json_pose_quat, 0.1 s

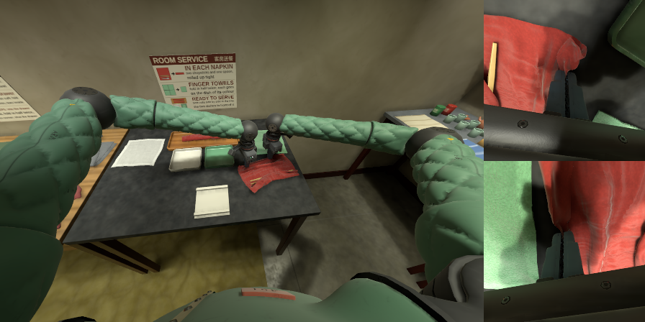R 738 -236 825, 0 0 -100, -96 -28 0, 2. L 692 -104 826, 0 0 -100, 96 28 0, 2. Base. Head -7 46. Camera 146 -14 1435, 68 -8 -73, -12 -99 0
{"right": {"position": [0.738, -0.236, 0.825], "rotation": [0.002, 0.800, -0.599, 0.001], "gripper": 0.002}, "left": {"position": [0.692, -0.104, 0.826], "rotation": [0.001, 0.599, 0.801, -0.002], "gripper": 0.002}, "base": [0.000, 0.000, 0.000], "head": [-0.122, 0.800]}

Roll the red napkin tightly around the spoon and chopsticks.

{"right": {"position": [0.725, -0.239, 0.840], "rotation": [0.003, 0.801, -0.599, 0.001], "gripper": 0.004}, "left": {"position": [0.679, -0.107, 0.840], "rotation": [0.001, 0.599, 0.801, -0.001], "gripper": 0.004}, "head": [-0.123, 0.800]}
